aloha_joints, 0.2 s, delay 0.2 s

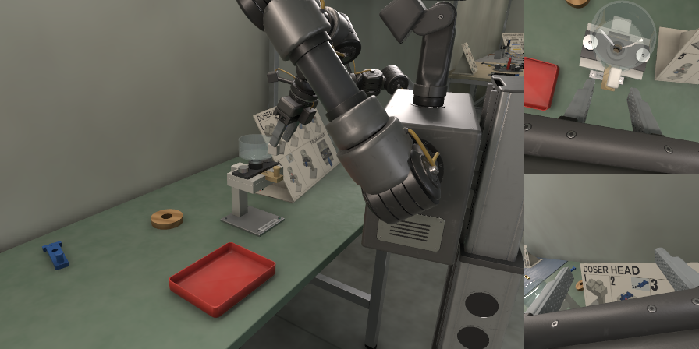R joints -28 69 70 144 -46 -4 -62, 429 -398 329, 91 41 -7, 40 -90 -17, 110. L joints 142 3 -91 127 -69 17 26, 378 -6 268, 43 -11 -90, -24 -97 0, 45. Torso joints 613. Camera 40 915 570, 36 -85 -38, -92 -39 0
[2.475, 0.048, -1.585, 2.222, -1.202, 0.296, 0.456, 0.41, -0.481, 1.206, 1.216, 2.510, -0.807, -0.074, -1.079, 1.00, 0.613]

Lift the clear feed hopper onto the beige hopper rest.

[2.396, 0.016, -1.636, 2.227, -1.196, 0.191, 0.457, 0.41, -0.481, 1.203, 1.220, 2.512, -0.809, -0.071, -1.078, 1.00, 0.613]
